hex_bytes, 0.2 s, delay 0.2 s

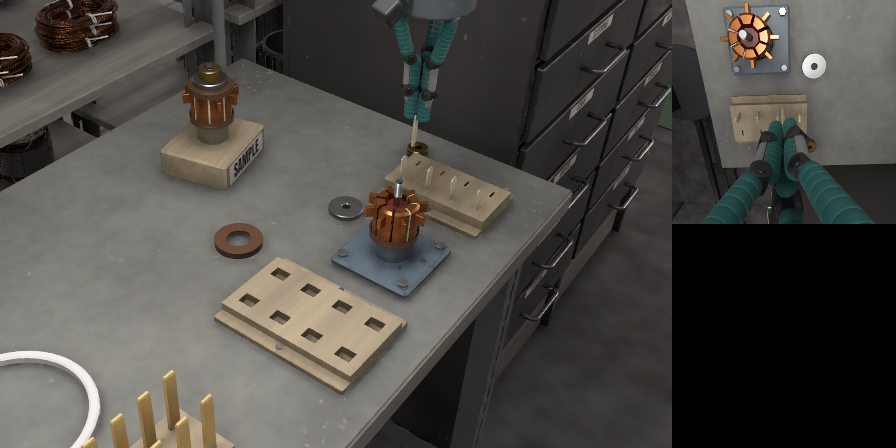R 124 539 907, 0 100 0, -100 0 -9, 3. Camera 689, 3 62 78, 100 -4 0

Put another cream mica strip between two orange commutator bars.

8FF8858297EE805754FFE
